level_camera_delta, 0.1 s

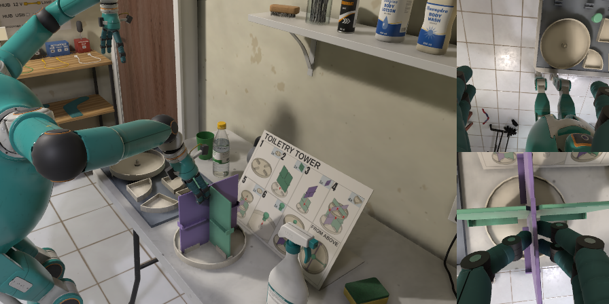R -64 643 923, 36 92 14, 57 -10 -81, 0, tips 0 -9 145, 12 9 147, -12 9 147. L -407 407 1474, 0 100 0, 61 0 -79, 126, tips 0 75 145, 12 -74 147, -12 -74 147. Base. Camera 1571, 1 48 88, 100 -2 0

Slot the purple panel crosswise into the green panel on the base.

R499503499500500500505t500497500i500503500m500503500 L500500500
